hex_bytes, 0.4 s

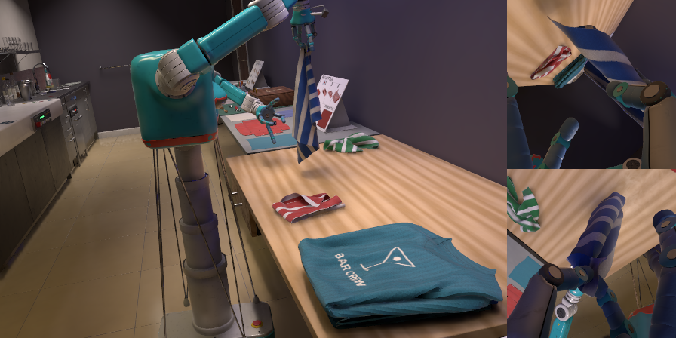R 179 66 1685, 5 99 15, -98 8 -17, 0, tips 0 -6 121, 75 0 122, 0 4 120, -76 0 121. L 60 361 1833, 49 28 -82, 86 1 52, 42, tips 0 28 123, 95 0 110, 0 -28 122, -95 0 109. Base. Camera 1357, -3 29 96, 99 11 0

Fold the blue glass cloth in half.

800800800800800800FFF8008008008008008008008008008008008007476A7A876E17B07AEAC08007F47FB80080080080081380480580080D800800800
